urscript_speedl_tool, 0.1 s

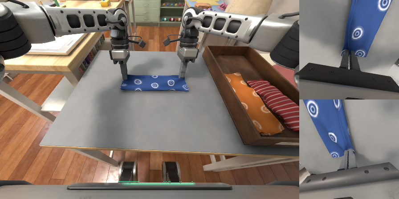R 150 327 396, -1 96 -27, 1 27 96, 2. L -113 327 385, 0 96 -27, 1 -27 -96, 6. Base. Head 0 53. Camera 352, 0 80 61, 100 0 0

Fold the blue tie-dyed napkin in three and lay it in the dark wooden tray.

speedl(in_tool([0.000, -0.001, -0.012, -0.23, 0.01, 0.04]), a=5) # right
rq_move(209) # right
speedl(in_tool([-0.003, -0.011, -0.007, 0.23, 0.00, 0.00]), a=5) # left
rq_move(213) # left
set_base([0.000, 0.000, 0.00])
set_head([0.00, 0.00])
